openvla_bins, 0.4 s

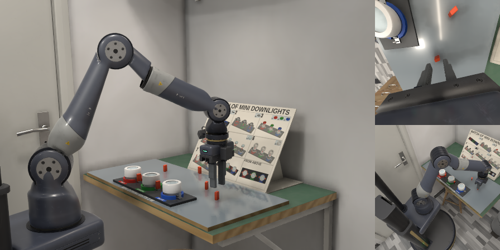R 91 174 1333, 2 99 16, 67 -13 73, 30. Base. Camera 453, -3 -99 -16

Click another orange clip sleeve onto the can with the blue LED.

129 129 128 128 128 128 70 128 128 128
